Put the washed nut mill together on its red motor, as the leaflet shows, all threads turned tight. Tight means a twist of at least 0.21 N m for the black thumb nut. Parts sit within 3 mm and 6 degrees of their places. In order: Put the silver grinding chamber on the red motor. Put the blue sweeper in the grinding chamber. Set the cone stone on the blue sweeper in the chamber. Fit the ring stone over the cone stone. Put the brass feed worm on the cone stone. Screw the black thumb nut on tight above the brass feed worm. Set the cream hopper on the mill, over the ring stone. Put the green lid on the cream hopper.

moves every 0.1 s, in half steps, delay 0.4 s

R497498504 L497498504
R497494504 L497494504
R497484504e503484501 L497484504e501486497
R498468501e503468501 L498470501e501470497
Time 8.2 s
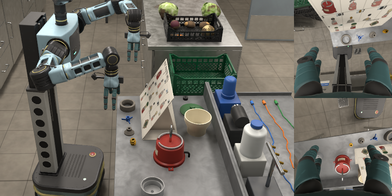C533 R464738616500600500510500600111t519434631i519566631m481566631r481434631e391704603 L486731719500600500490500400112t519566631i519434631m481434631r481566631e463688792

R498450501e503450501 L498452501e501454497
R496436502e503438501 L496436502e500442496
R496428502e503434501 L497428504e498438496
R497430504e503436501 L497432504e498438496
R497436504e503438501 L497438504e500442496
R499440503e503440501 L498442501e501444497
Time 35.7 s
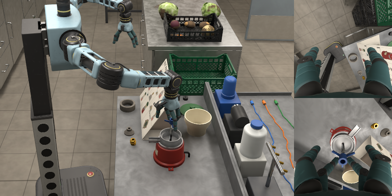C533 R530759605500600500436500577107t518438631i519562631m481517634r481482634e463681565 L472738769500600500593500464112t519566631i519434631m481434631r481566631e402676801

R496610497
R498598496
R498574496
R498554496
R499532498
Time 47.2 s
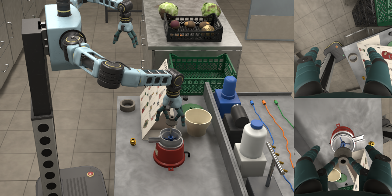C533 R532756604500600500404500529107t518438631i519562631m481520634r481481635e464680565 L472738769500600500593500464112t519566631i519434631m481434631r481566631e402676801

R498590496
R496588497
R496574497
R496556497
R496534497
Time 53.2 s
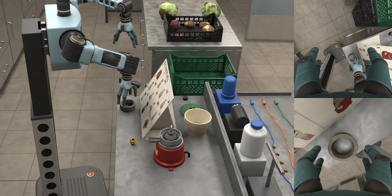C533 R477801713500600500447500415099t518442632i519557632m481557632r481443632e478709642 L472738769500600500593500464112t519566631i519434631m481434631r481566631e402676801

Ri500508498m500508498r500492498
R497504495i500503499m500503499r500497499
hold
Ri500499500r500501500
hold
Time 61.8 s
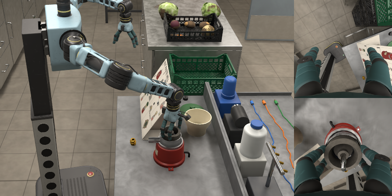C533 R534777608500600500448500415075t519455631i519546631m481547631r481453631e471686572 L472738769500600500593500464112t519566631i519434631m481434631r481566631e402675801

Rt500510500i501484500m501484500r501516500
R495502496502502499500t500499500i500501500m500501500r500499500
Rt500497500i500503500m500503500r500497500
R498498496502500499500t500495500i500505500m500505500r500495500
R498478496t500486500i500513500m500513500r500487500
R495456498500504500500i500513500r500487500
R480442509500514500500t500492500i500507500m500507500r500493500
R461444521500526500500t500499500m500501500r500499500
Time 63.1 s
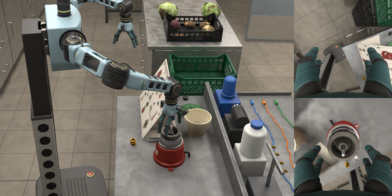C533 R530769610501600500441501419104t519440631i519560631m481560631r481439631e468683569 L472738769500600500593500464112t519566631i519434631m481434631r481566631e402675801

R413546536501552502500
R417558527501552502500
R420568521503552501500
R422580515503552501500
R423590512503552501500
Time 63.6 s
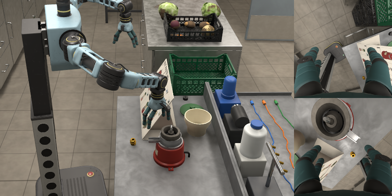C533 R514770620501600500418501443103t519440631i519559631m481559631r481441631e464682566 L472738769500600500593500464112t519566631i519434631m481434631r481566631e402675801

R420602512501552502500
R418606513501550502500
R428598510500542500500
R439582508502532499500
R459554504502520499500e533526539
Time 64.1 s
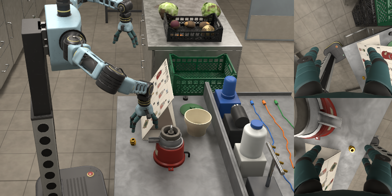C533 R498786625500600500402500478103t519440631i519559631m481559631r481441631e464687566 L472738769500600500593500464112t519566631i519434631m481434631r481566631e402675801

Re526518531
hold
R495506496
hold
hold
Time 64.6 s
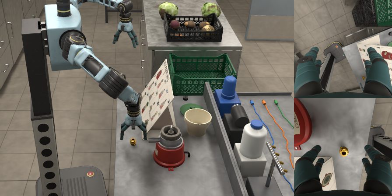C533 R488800627500600500400500498103t519440631i519559631m481559631r481441631e466693569 L472738769500600500593500464112t519566631i519434631m481434631r481566631e402675801

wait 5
R500502496
hold
hold
R500502496
hold
hold
hold
R497516495t500506500i500496500m500495500r500505500
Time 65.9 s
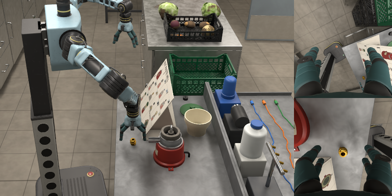C533 R487801627500600501400500499103t519440631i519559631m481559631r481441631e467694570 L472738769500600500593500464112t519566631i519434631m481434631r481566631e402675801

R497532495498502501500
R497550495t500506500i500496500m500495500
R498556496t500501500i500499500m500499500r500500499
R498554496t500507501i500491501m500490501r500509501
R498544496t499500500i500498500m500499500r500501500
R498528496
R498516496
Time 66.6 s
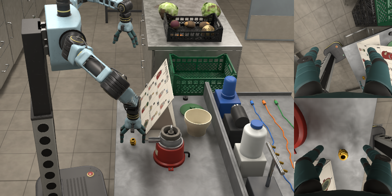C533 R487806627500600500400500500092t519447631i519555631m481554631r481446631e468696572 L472738769500600500593500464112t519566631i519434631m481434631r481566631e402675801

Rt500499500
R498504496
hold
hold
Rm500485501r500514501
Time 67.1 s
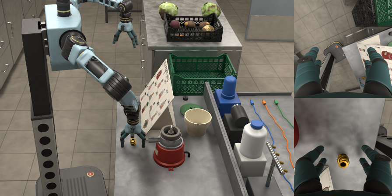C533 R488812627500600500400500500089t518447631i519553632m481552631r481447631e470700575 L472738769500600500593500464112t519566631i519434631m481434631r481566631e402675801

Rm500480501r500520501
Rm500482502
Rm500485501r500516501
Rm500487501r500514501
Rm500486500r500513501
Rm500486500r500513500
Rm500486499r500514499
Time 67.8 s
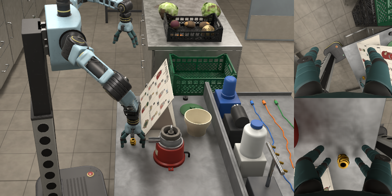C533 R487812627500600500400500500089t518447631i519553632m481537632r481462632e470700575 L472738769500600500593500464112t519566631i519434631m481434631r481566631e402675801

Rm500486498r500514498
Rm500484497r500516497
Rm500485496r500518495
hold
Rr500518494
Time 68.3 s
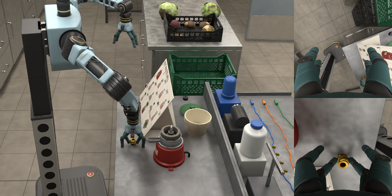C533 R487812627500600500400500500089t518447631i519553632m481521634r481478634e470700575 L472738769500600500593500464112t519566631i519434631m481434631r481566631e402675801

hold
R498500496
R500478496
R502450495e509474500
R512412489e500454484
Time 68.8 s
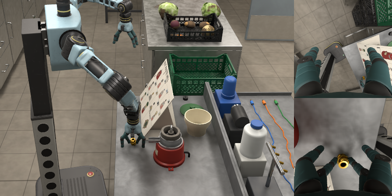C533 R488812627500600500400500500089t518447631i519553632m481520634r481480634e470700575 L472738769500600500593500464112t519566631i519434631m481434631r481566631e402675801

R523384480
R535370472
R547364465
R554366457500500500500
R563368452
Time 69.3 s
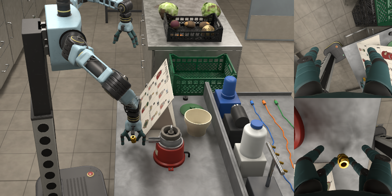C533 R488806626500600500400500500089t518447631i519553632m481520634r481481634e468696572 L472738769500600500593500464112t519566631i519434631m481434631r481566631e402675801

R571376446500502500500
R579382441
R592396439
R604410439
R618432441e562480539
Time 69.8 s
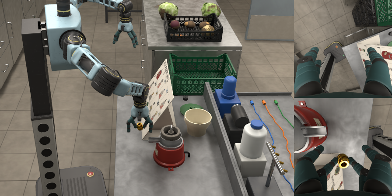C533 R497780620501600500400501500089t518447631i519553632m481520634r481481634e459686562 L472738769500600500593500464112t519566631i519434631m481434631r481566631e402675801

R625454446500502500500e577484554
R616476453e583488560
R595494465e577494563
R560500476
hold
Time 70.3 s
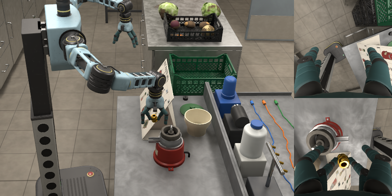C533 R515761610500600500400500501089t518447631i519553632m481520634r481481634e456682560 L472738769500600500593500464112t519566631i519434631m481434631r481566631e402675801

hold
R502502495
hold
hold
hold
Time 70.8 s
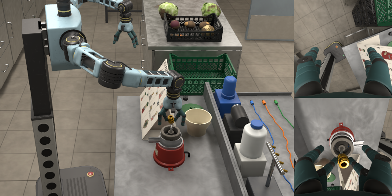C533 R533758603500600500400500502089t518447631i519553632m481520634r481481634e464680566 L472738769500600500593500464112t519566631i519434631m481434631r481566631e402675801

hold
hold
hold
hold
R495502496
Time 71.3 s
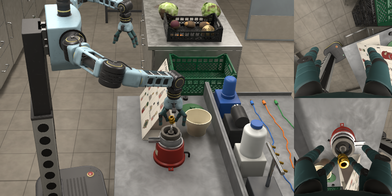C533 R533758603500600500400500502089t518447631i519553632m481520634r481481634e465680566 L472738769500600500593500464112t519566631i519434631m481434631r481566631e402675801

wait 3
R495508496
R494516497
R494526497
R496534497503500501500
R500550496
R503562496
R502562495
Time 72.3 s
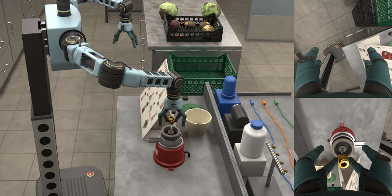C533 R533759603500600499400500502089t518447631i519553632m481520634r481481634e465680566 L472738769500600500593500464112t519566631i519434631m481434631r481566631e402675801

R500552496
R498534496
R496520497
hold
hold
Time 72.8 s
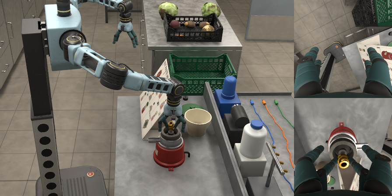C533 R533768603499600501400499502089t518447631i519553632m481520634r481481634e467683568 L472738769500600500593500464112t519566631i519434631m481434631r481566631e402675801

hold
hold
Rm500489497r500513496
R498504496499502498500m500496499r500505499
R498504496499500498500t500499500i500501500m500501500r500499500
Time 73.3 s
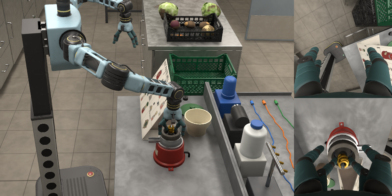C533 R533772603499600501400499502089t518447631i519553632m481520634r481480634e468684569 L472738769500600500593500464112t519566631i519434631m481434631r481566631e402675801

R498500496t500496500i500504500m500503500r500497500
R496478497t500494500i500506500m500505499r500495499
R498450496t500488500i500511500m500522496r500478496
R499412494t500493500i500508500m500530496r500467495
R500384488t500499500i500502500m500528497r500471497
R505366484t500507500i500496500m500517499r500483499
R509362479t500509500i500492500r500494500e510462510
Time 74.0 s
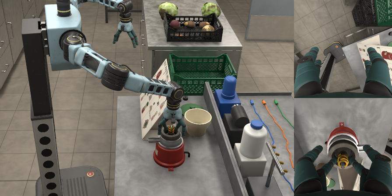C533 R533770603500600500400500502102t518441631i519559632m481527633r481473634e467684568 L472738769500600500593500464112t519566631i519434631m481434631r481566631e402675801

R509378479t500507500i500492500m500502500r500499500e518462517
R507404480e526470522
R505438484t500502500
R500468488i500499499
hold
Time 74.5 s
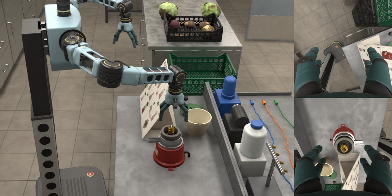C533 R535746601501600500400501502095t518445631i519556632m481553631r481446631e463678565 L472738769500600500593500464112t519566631i519434631m481434631r481566631e402675801

hold
hold
hold
B500499499
B499492489
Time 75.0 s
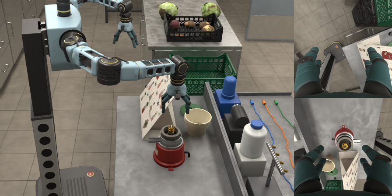C533 R536738600500600500400500502090t518447631i519553631m481553631r481447631e462676564 L472738769500600500593500464112t519566631i519434631m481434631r481566631e402675801

B497479471
B494466454
B493459446
B493461448
B495470460
B498485479
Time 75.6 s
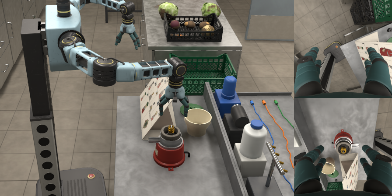C533 R532737589500600499400500507090t518447631i519553631m481553631r481447631e459676558 L477739761500600499591500459112t519566631i519434631m481434631r481566631e407675797

B504497488
B514505482
B526508466
R506510485501500502500 B536508452
B543506444
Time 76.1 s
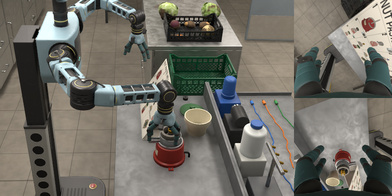C533 R520739550500600501402500521090t518447631i519553631m481553631r481447631e442676532 L489737728500600501585501447112t519566631i519434631m481434631r481566631e425676775

B548506438
R496506489 B549505433
B548504432
B545505436
B541506443
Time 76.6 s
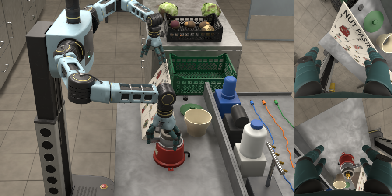C533 R520738538500600500406500535090t518447631i519553631m481553631r481447631e441676530 L517738719500600500576500435112t519566631i519434631m481434631r481566631e457675772

B533506454
B524504467
B513502482
hold
hold
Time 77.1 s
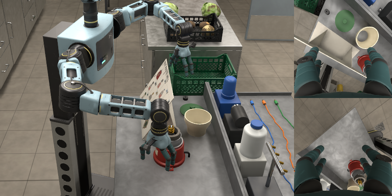C533 R514738514500600500417500556090t518447631i519553631m481553631r481447631e438675525 L552738691500600500559500419112t519566631i519434631m481434631r481566631e507676757

hold
hold
hold
hold
hold
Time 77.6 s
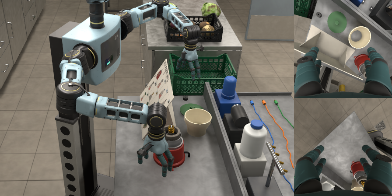C533 R511738509501600500420500559090t518447631i519553631m481553631r481447631e436675524 L557737684501600500555500417112t519566631i519434631m481434631r481566631e520676751

hold
hold
hold
hold
hold
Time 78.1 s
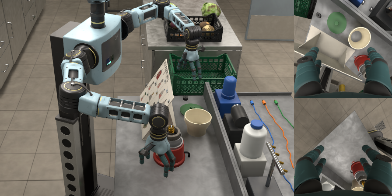C533 R512738509500600500420500559090t518447631i519553631m481553631r481447631e437675524 L559738684500600500555500417112t519566631i519434631m481434631r481566631e520676751

hold
hold
L499520519t500488500i500512500m500512500r500488500
L503544539
L508576564t500489500i500511500m500511500r500489500
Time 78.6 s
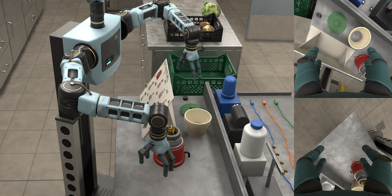C533 R512738509500600500420500559090t518447631i519553631m481553631r481447631e437675524 L558738684500600500555500417112t519566631i519434631m481434631r481566631e521676751

L511596583t500489499i500510499m500510499r500490499
L511612596t500489500i500511500m500511500r500489500
L511618603t500489500i500511500m500511500r500489500
L509620604499502498500t500488500i500512500m500512500r500488500
L509620604t500488500i500511500m500511500r500488500
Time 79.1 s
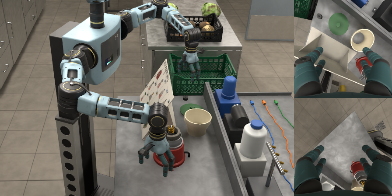C533 R512738509500600500420500559090t518447631i519553631m481553631r481447631e437675524 L560747691500600500555500417089t519553631i519447631m481447631r481553631e517679754

L511620603t500488500i500511500m500511500r500489500
L511622603t500488500i500512500m500512500r500488500
L512622605t500490500i500512500m500512500r500488500
L512622605t500495500i500510500m500510500r500490500
L511620603t500497500i500505500m500505500r500495500e525524479
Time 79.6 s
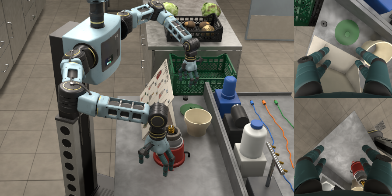C533 R512738509500600500420500559090t518447631i519553631m481553631r481447631e437675524 L562768709499600499555500416059t519536631i519461631m481461631r481539631e512683758

L511616601t500496499i500505499m500505499r500496499
L511600587501502497500t500490497i500513496m500513496r500487496
L510580572t500499500i500502500m500502500r500498500
L505552547t500502501
hold
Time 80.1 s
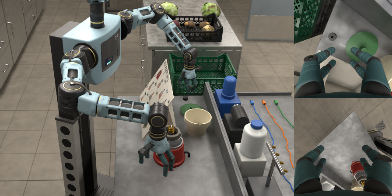C533 R512738510500600500420500559090t518447631i519553631m481553631r481447631e437675524 L564792729499600499554500416035t519525631i519474631m481474631r481526631e512687757

hold
L499502503502500499500
Li500499500m500499500r500501500
hold
L499498498
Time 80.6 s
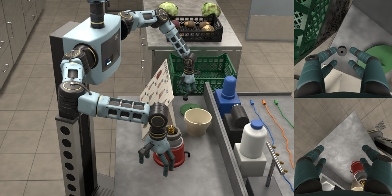C533 R512738510500600500420500559090t518447631i519553631m481553631r481447631e437675524 L566805740500600499554499416030t519523631i519477631m481477631r481523631e517692753

hold
hold
hold
hold
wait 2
L496498500
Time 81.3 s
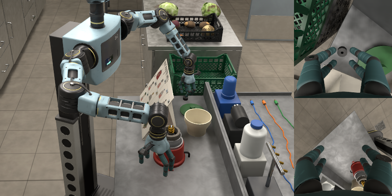C533 R512738510500600500420500559090t518447631i519553631m481553631r481447631e437675524 L566805740500600500554500416031t519524631i519476631m481476631r481524631e517692753

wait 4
L493512499
L490524499
L488536500
L493542499
L496540500
L497534499
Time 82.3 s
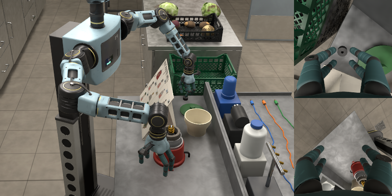C533 R512738510500600500420500559090t518447631i519553631m481553631r481447631e437675524 L566805740500600500554500416031t519524631i519476631m481476631r481524631e517692753

L498522501
hold
hold
hold
hold
